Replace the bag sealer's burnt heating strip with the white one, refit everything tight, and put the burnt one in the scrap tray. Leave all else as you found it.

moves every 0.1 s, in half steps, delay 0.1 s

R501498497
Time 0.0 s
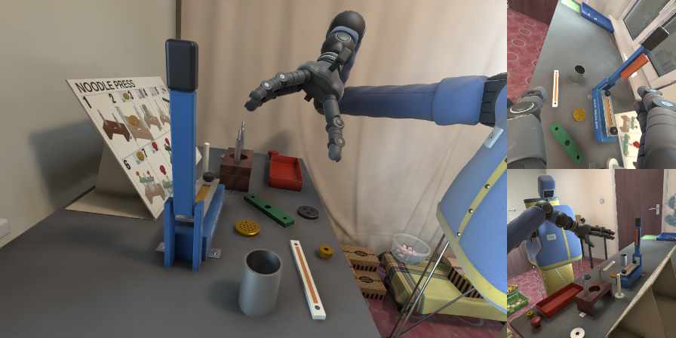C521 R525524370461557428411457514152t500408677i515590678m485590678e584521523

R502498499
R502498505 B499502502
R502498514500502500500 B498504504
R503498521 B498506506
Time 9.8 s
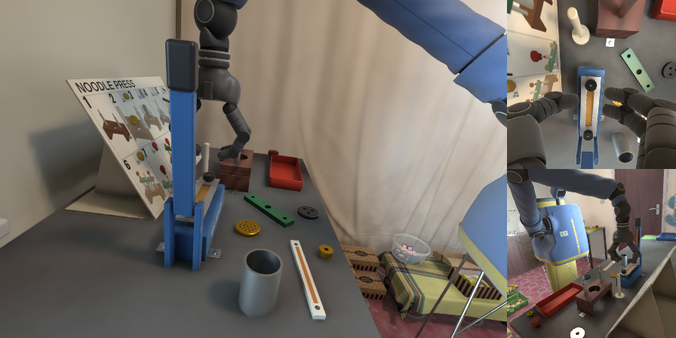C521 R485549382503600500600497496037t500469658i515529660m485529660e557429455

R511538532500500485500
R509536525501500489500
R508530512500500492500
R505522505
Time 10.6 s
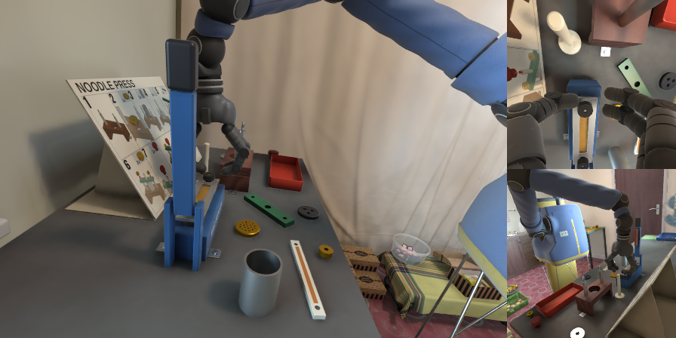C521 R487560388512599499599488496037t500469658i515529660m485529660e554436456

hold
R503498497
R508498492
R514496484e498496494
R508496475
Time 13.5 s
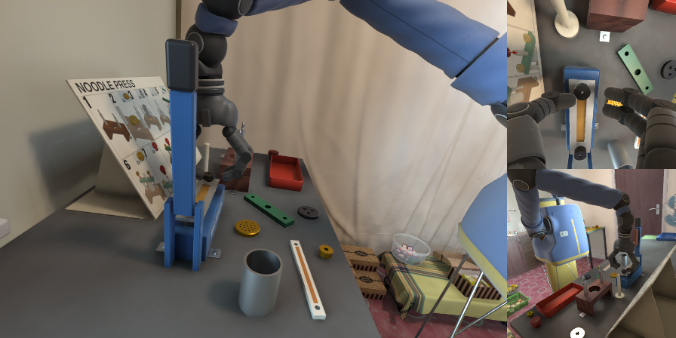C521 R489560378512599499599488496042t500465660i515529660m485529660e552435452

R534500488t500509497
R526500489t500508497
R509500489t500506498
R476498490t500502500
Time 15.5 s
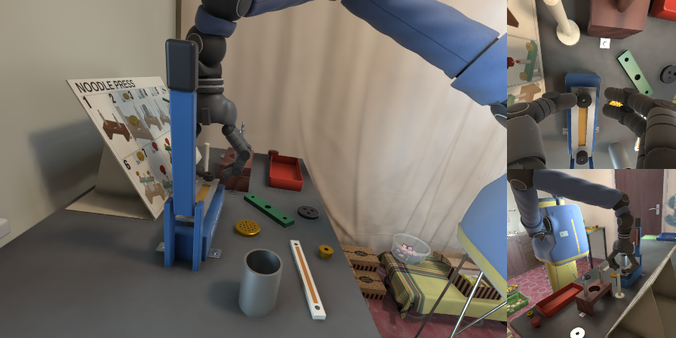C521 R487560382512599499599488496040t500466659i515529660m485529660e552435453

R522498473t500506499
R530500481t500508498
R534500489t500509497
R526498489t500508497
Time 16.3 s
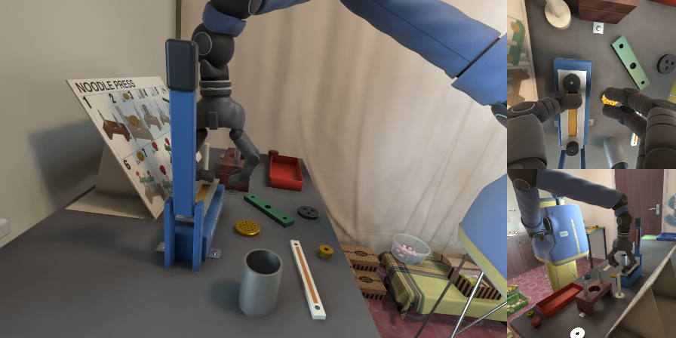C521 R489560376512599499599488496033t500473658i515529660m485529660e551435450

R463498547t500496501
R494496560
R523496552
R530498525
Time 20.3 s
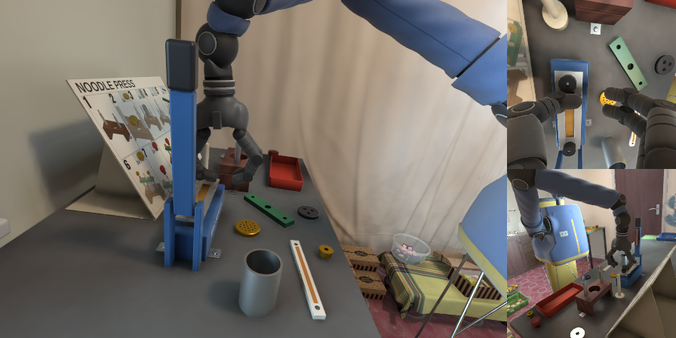C521 R493559376512599499599488496032t500474657i515529660m485529660e553435453

R451498524t500496501
R466498549t500496501
R497496563
R520496559
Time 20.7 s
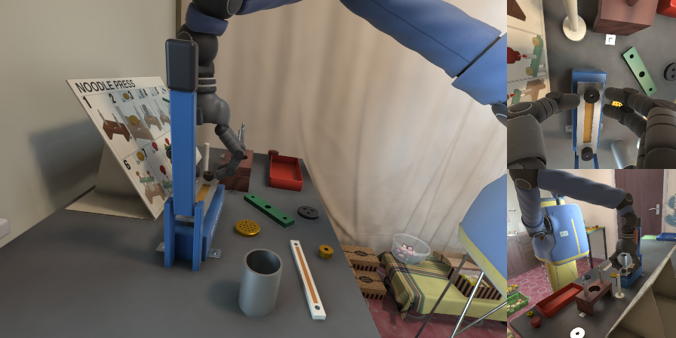C521 R484559385513599499599487496036t500470658i515529660m485529660e552435453

R520496536
hold
hold
hold
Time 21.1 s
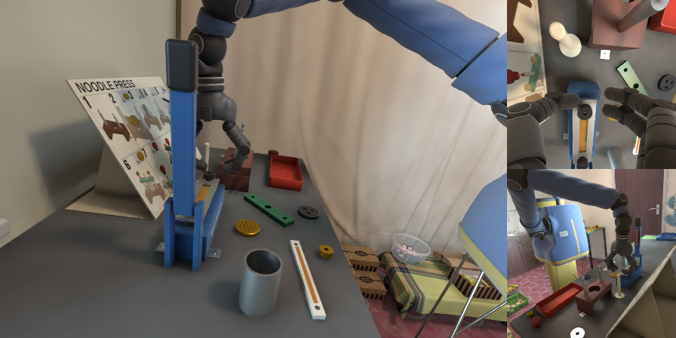C521 R486559389512599499599488496037t500470659i515529660m485529660e555435457

R499498490
R500498484
R507498479
R513498480
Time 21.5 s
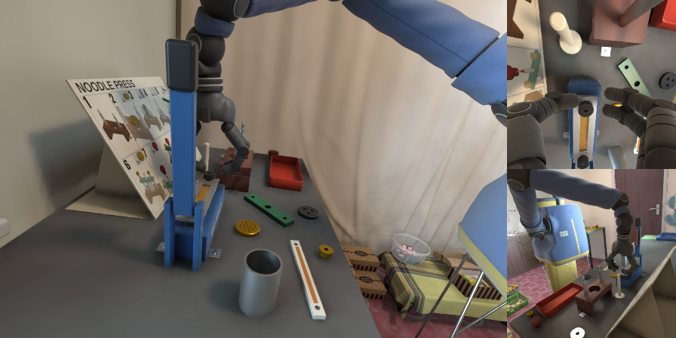C521 R487559387512599499599488496037t500470659i515529660m485529660e554435456

R511498478
R503498472e491498482
R503500466t500503499e488500478
R507498467t500504499
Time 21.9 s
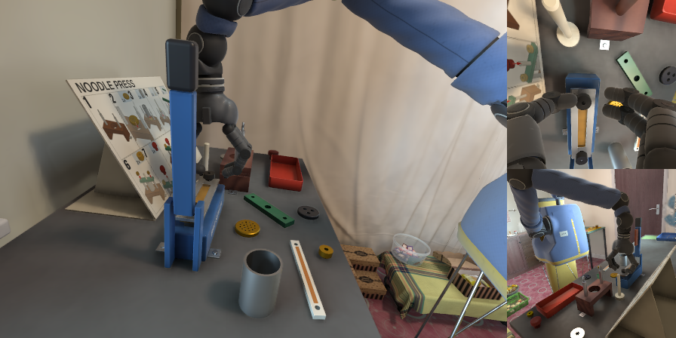C521 R487559383512599499599488496041t500466659i515529660m485529660e553434453

R515498473t500506499
R523498477
R531500483t500508498
R532500489t500509497
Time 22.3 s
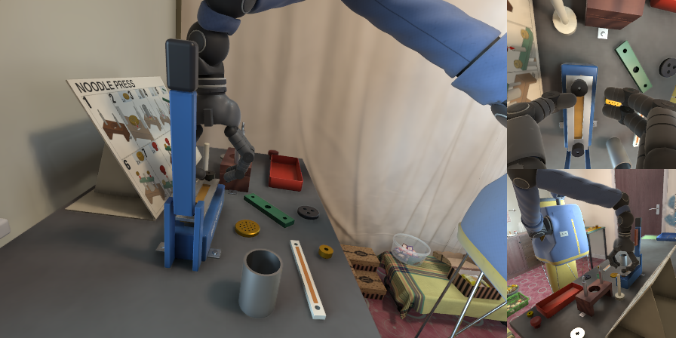C521 R490559377512599499599488497039t500467660i515529660m485529660e552434452

R525500491t500508498
R508498490t500506498
R476498494
R450498506t500497501
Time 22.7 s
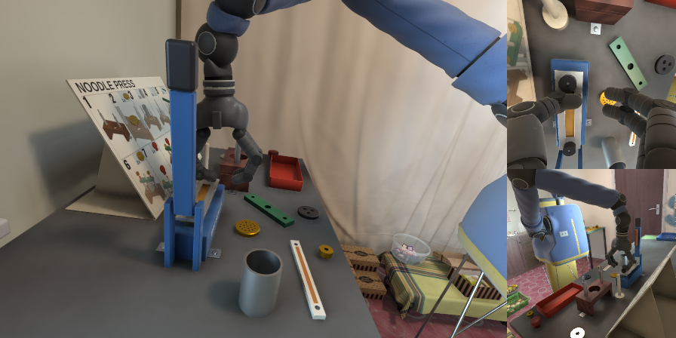C521 R491559376512599499599488496032t500474657i515529660m485529660e552435451

R452498536t500496501
R474498563t500496501e512500522
R516496566
R548494547
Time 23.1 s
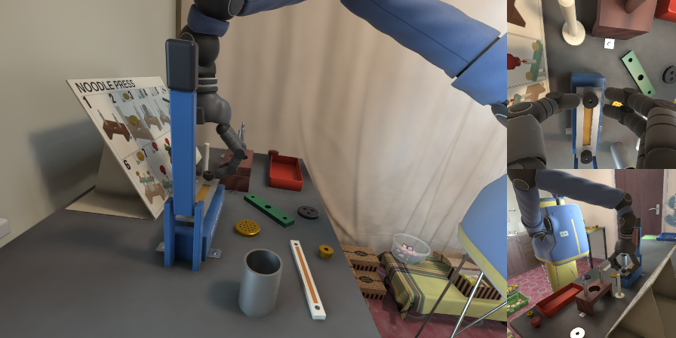C521 R486559387513599499599487496036t500470658i515529660m485529660e554435455

R544496515
R518498491
R494500477
R482498478
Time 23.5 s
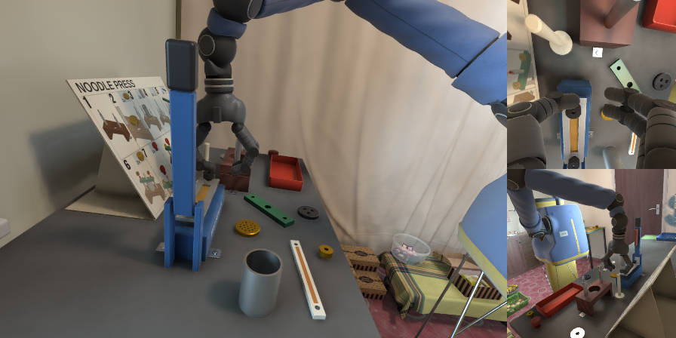C521 R491559388512599499599488496036t500470658i515529660m485529660e557434459

R480498472t500499501
R487498466
R497498459
R506500461
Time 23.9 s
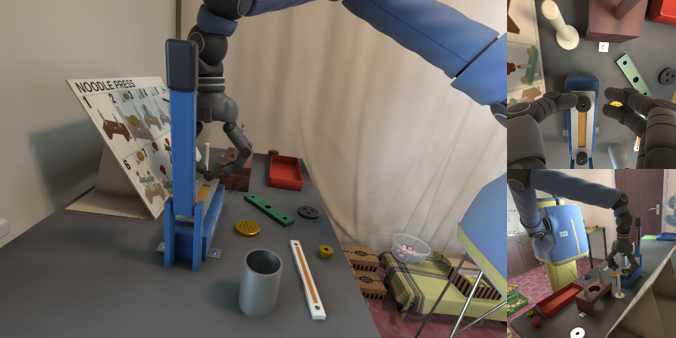C521 R487559383512599499599488495040t500466660i515529660m485529660e553435454

R514500469
R520500476t500505499
R529500484t500506498e499500498
R530500490t500507498e504498505
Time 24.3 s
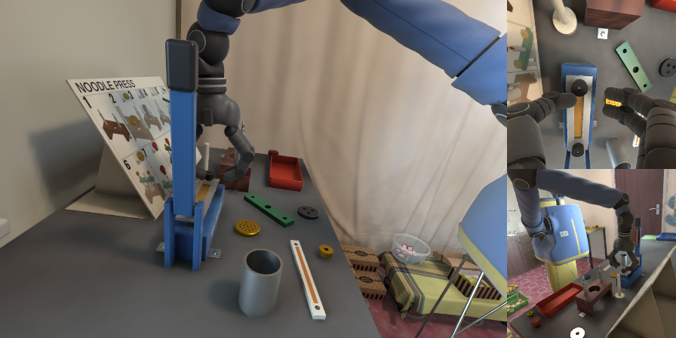C521 R489559378512599500599488496040t500467660i515529660m485529660e552435452

R522500496t500505499
hold
R504500499
hold
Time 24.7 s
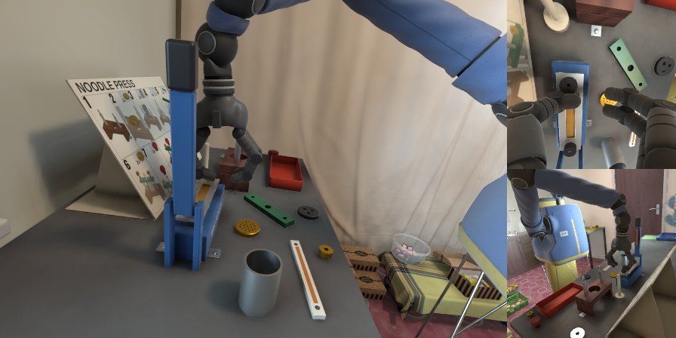C521 R493559377512599499599488497034t500473658i515529660m485529660e553434453

Rt500499500
hold
R503498495t500498500
R503496489t500498501
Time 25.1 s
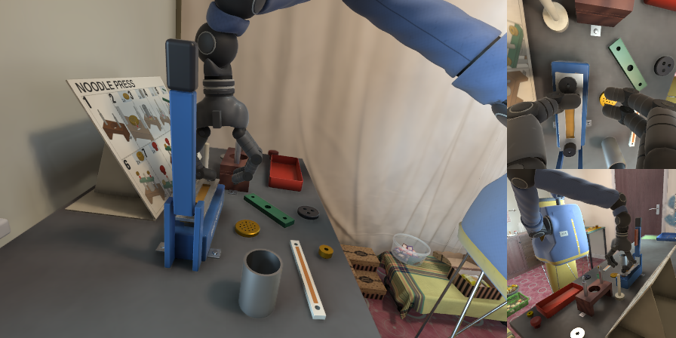C521 R493559377512599499599488496034t500472658i515529660m485529660e553434453

R491496484501504502500t500498501
R469498484502510506500t500500501i500499500m500499500
R455498496502516508500t500501500
R454496515500516508500t500504499i500497499m500497499
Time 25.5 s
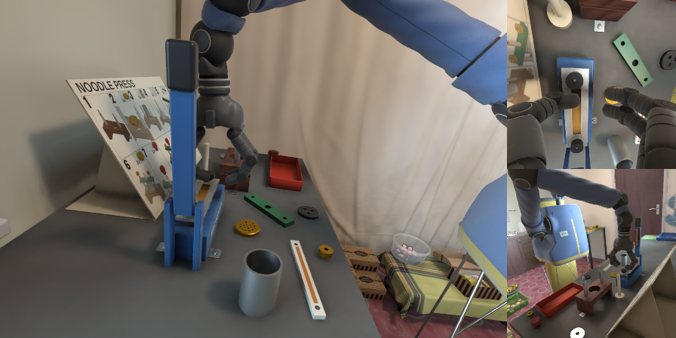C521 R487559375509600500599491490035t500471659i515528660m485528660e551435450

R472496533500516508500t500501500i500499500m500499500
R493498543500516508500t500499500
R503498534502512508500
Rt500499500
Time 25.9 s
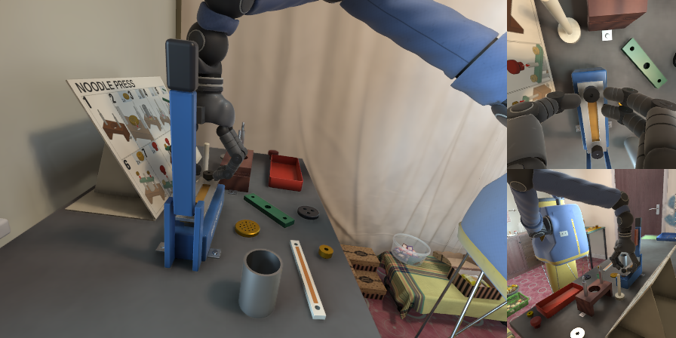C521 R484559383504600499598496479033t500471658i515527660m485527660e554437457

hold
Rt500501500i500499500m500499500
Rt500505500i500495500m500495500
hold
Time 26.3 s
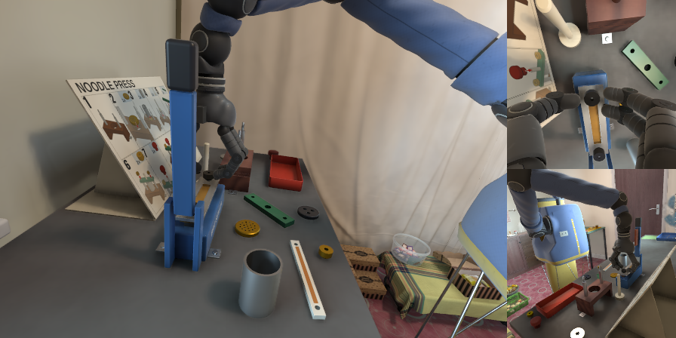C521 R484559383503600499598497479031t500472658i515526660m485526660e554436457

Rt500504500i500495500m500495500
Rt500503500i500495500m500495500
Ri500495500m500495500
Rt500503500i500495500m500495500
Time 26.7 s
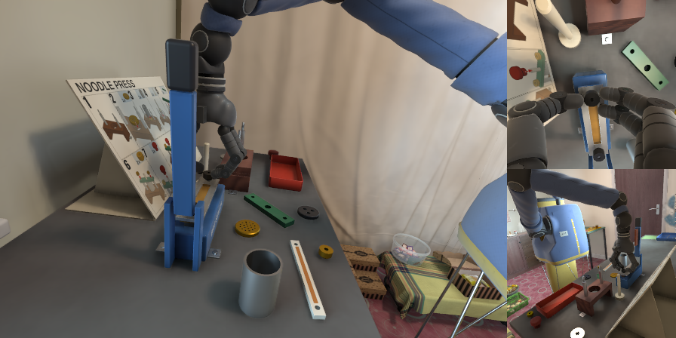C521 R484559383503600499598497479021t500477659i515520660m485520660e554436457

Rt500503500i500495500m500495500
Rt500504500i500495500m500495500
Rt500504500i500495500m500495500
Rt500500499i500499499m500499499
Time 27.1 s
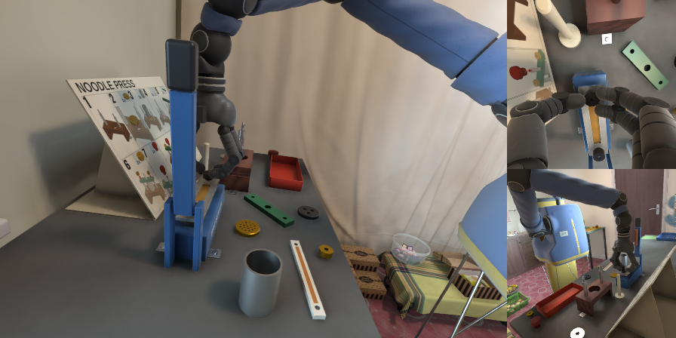C521 R484559383503600499598497479014t500479659i515516661m485516661e554436457

Rt500502498i500498498m500498498
Rt500504497i500497497m500497497
R501498498500490500500e501496496
R501496498500476500500t500505498i500495498m500495498e502490491
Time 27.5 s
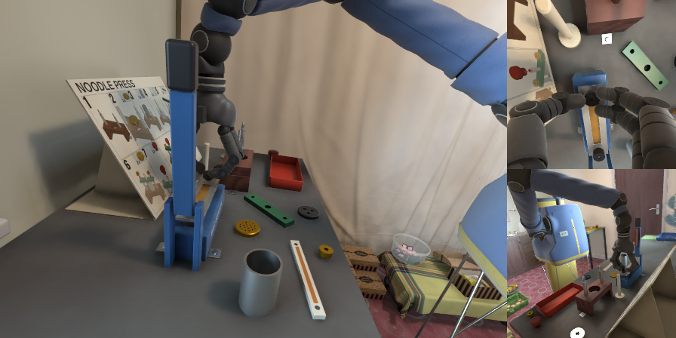C521 R484559383503600499598497481014t500479658i515516660m485516660e554436456

R501494498500466500500
R501494498500462500500
R501494498500472500500
R501494498500486500500
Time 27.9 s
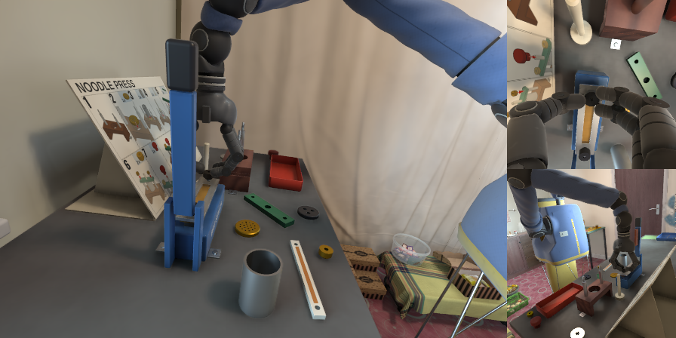C521 R484558383503600500600497505014t500479659i515516660m485516660e555433454

R501494498
hold
hold
hold
R502492499
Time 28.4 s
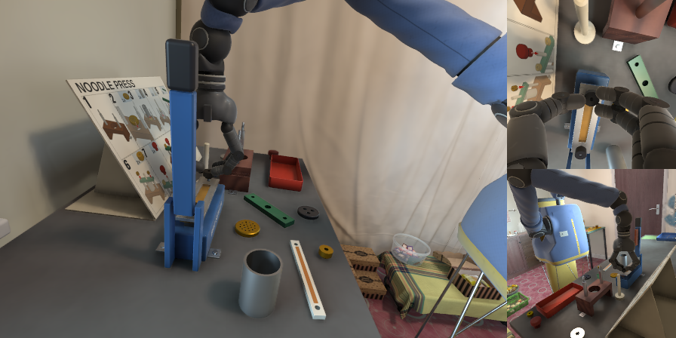C521 R484558383504600500600496507014t500479659i515516660m485516660e555433454

R502488499
R501482498
R501480498
R506476498
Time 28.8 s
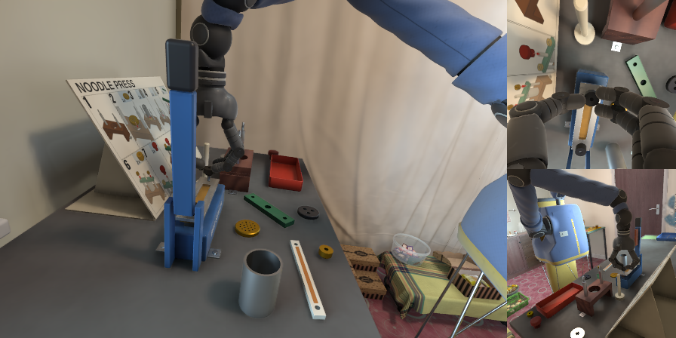C521 R484555383503600500600497507014t500479659i515516660m485516660e556431454

R511478503
R528490511500502500500
R547508518500504500500e522502533
R566522527500504500500e530508548
